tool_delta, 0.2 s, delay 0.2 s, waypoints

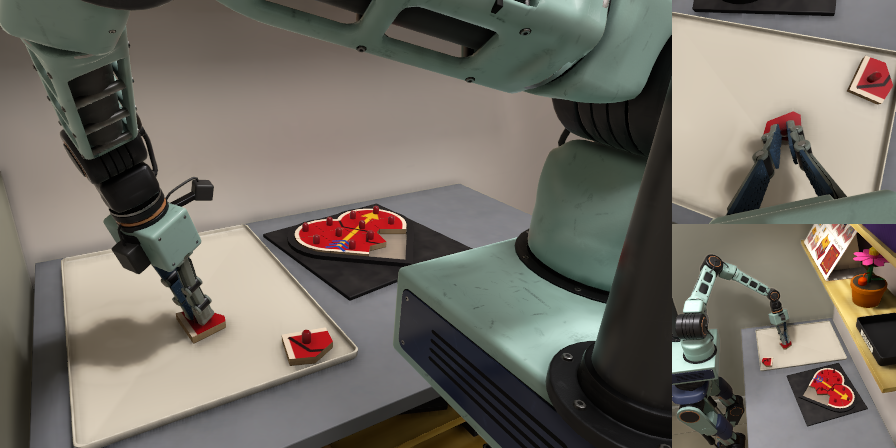R -198 407 604, 19 94 29, 84 0 -54, 12. Base. Camera 1227, 1 41 91, 100 -2 0

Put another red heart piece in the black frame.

R531506473505500488494 B501500500
